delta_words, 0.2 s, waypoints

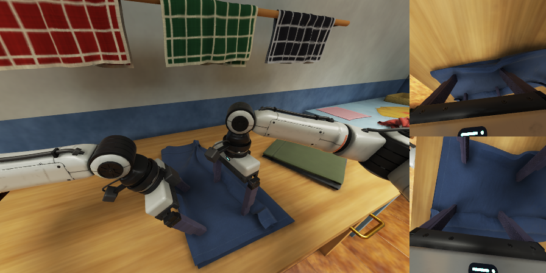R 80 377 290, 0 100 0, -52 0 85, 126. L -38 375 243, 47 86 20, -38 0 92, 128. Base. Head -8 30. Camera 1196, 0 50 87, 100 0 0

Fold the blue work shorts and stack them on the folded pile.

R right 10 away 5 tipaway 0 L left 1 down 4 tipaway 0 B500500500
